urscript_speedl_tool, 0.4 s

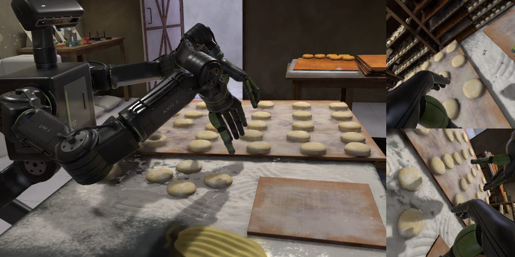R 80 327 894, 35 93 -10, 11 7 99, 96, tips 15 -12 123, 21 106 124, 4 106 125, -13 107 122, -28 104 102. L 112 289 1118, 0 100 0, -99 0 11, 96, tips 15 12 123, 21 -106 124, 4 -106 125, -13 -107 122, -28 -104 102. Base. Camera 439, -1 31 95, 100 4 0

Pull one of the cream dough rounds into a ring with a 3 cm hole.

speedl(in_tool([0.040, -0.013, -0.044, -0.07, 0.59, 0.35]), a=5) # right
rq_move(0) # right
set_thumb([0.000, 0.000, 0.000]) # right
set_index([0.000, 0.000, 0.000]) # right
set_middle([0.000, 0.000, 0.000]) # right
set_ring([0.000, 0.000, 0.000]) # right
set_little([0.000, 0.000, 0.000]) # right
speedl(in_tool([0.000, 0.000, 0.000, 0.00, 0.00, 0.00]), a=5) # left
rq_move(0) # left
set_thumb([0.000, 0.000, 0.000]) # left
set_index([0.000, 0.000, 0.000]) # left
set_middle([0.000, 0.000, 0.000]) # left
set_ring([0.000, 0.000, 0.000]) # left
set_little([0.000, 0.000, 0.000]) # left
set_base([0.000, 0.000, 0.000])
